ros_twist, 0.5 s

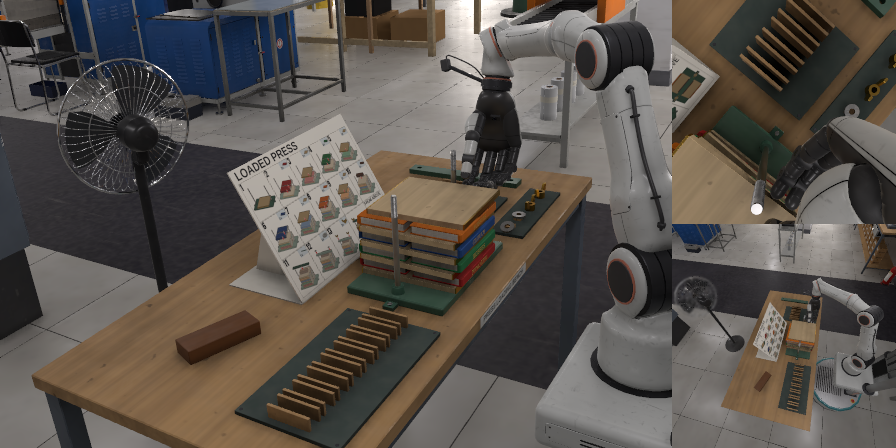R 493 -245 175, -6 82 -57, 6 -57 -82, 22, tips 21 45 177, 30 89 179, 6 88 178, -18 89 173, -39 91 155. Base. Camera -136 1120 762, 53 -74 -41, -83 -56 -8

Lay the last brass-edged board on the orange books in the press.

twist: {linear: {x: 0.010, y: 0.048, z: 0.000}, angular: {x: 0.00, y: 0.02, z: 0.02}}
gripper: {position: 0.022}
thumb: {thumb_x: 0.000, thumb_y: 0.000, thumb_z: 0.000}
index: {index_x: 0.000, index_y: 0.000, index_z: 0.000}
middle: {middle_x: 0.000, middle_y: 0.000, middle_z: 0.000}
ring: {ring_x: 0.000, ring_y: 0.000, ring_z: 0.000}
little: {little_x: 0.000, little_y: 0.000, little_z: 0.000}
cmd_vel: {linear: {x: 0.000, y: 0.000}, angular: {z: 0.000}}
